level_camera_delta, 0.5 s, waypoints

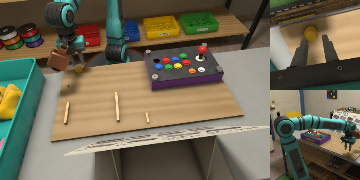R -293 535 650, 1 100 0, 99 -1 12, 30. Camera 610, -4 75 66, 100 6 0

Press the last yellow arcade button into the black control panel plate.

R491507500500500501500
